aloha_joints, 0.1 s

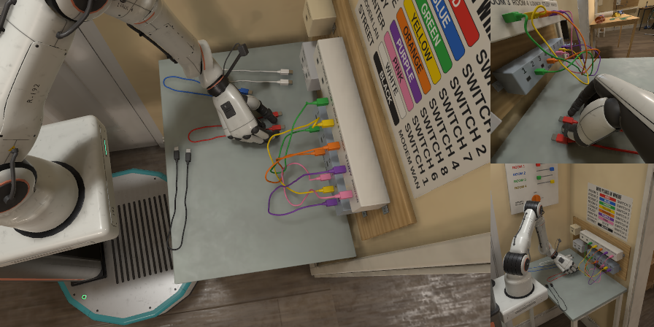R joints -35 52 109 121 -65 51, 623 123 20, 67 -7 -74, -12 -99 -2, 8, tips 22 45 176, 22 87 178, 9 62 105, -14 57 94, -30 55 84. Torso joints 556. Camera 451 -270 920, 7 32 -95, 97 -24 -1
[-0.613, 0.900, 1.900, 2.117, -1.135, 0.895, 0.06, 0.022, 0.045, 0.176, 0.022, 0.087, 0.178, 0.009, 0.062, 0.105, -0.014, 0.057, 0.094, -0.030, 0.055, 0.084, 0.556]

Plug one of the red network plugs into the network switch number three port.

[-0.613, 0.900, 1.900, 2.117, -1.135, 0.895, 0.01, 0.022, 0.050, 0.176, 0.023, 0.083, 0.178, 0.008, 0.062, 0.105, -0.014, 0.056, 0.093, -0.030, 0.056, 0.084, 0.556]
